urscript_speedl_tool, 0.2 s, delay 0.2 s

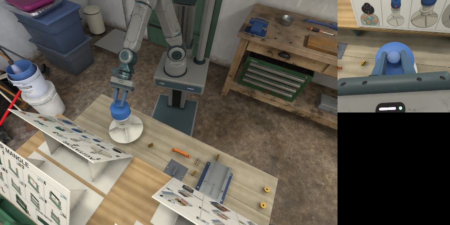R -232 709 568, -23 68 -70, -95 -1 31, 28. Camera 956, 1 81 59, 100 -2 0

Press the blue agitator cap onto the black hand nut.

speedl(in_tool([-0.016, 0.000, 0.014, 0.00, 0.00, 0.00]), a=5)
rq_move(255)
